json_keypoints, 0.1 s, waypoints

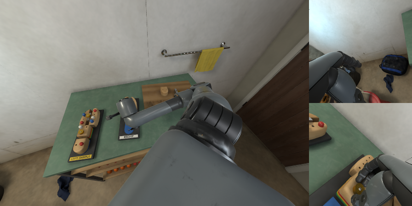R 454 -242 87, 0 -1 -100, 85 -52 0, 27, tips 17 25 123, 25 69 125, 6 69 124, -13 42 58. L 415 443 356, 0 0 -100, -100 0 0, 96, tips 17 13 122, 29 -106 123, 6 -107 125, -18 -107 121. Base. Head -52 50. Camera 98 -60 629, 39 -51 -77, -79 -61 0
{"right": {"points": [454.2, -241.8, 206.7, 433.9, -230.2, 86.7, 473.9, -254.7, 86.7], "thumb": [16.7, 25.1, 123.5], "index": [25.5, 68.5, 124.6], "middle": [5.6, 68.7, 124.2], "ring": [-13.4, 41.9, 58.3]}, "left": {"points": [414.8, 443.7, 476.0, 356.8, 443.5, 356.1, 472.8, 443.5, 356.0], "thumb": [16.9, 12.7, 121.9], "index": [29.1, -106.0, 123.5], "middle": [5.6, -107.0, 124.6], "ring": [-18.0, -107.0, 121.0]}, "base": [0.0, 0.0, 0.000], "head": [-0.911, 0.873]}

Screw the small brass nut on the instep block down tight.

{"right": {"points": [454.6, -242.9, 207.4, 429.3, -241.2, 87.5, 478.4, -244.6, 87.2], "thumb": [16.7, 23.4, 123.4], "index": [25.1, 69.7, 124.6], "middle": [5.6, 69.6, 124.3], "ring": [-13.4, 39.9, 65.3]}, "left": {"points": [414.6, 442.4, 476.1, 356.6, 442.4, 356.1, 472.6, 442.3, 356.1]}, "base": [0.0, -0.1, 0.000], "head": [-0.902, 0.872]}
